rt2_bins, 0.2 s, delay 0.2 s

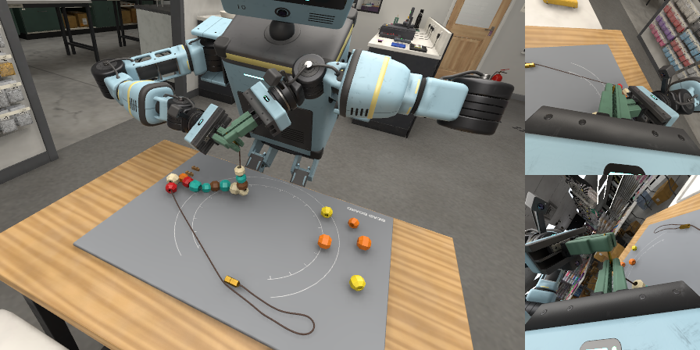R 449 44 162, 28 96 1, 73 -21 -65, 4. L 475 40 194, 56 -57 -60, -55 -80 25, 4. Base. Camera 961 307 475, -78 -29 -56, -42 90 11

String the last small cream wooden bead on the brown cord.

0 128 128 128 128 128 128 255 128 128 128 128 128 128 214 128 128 128
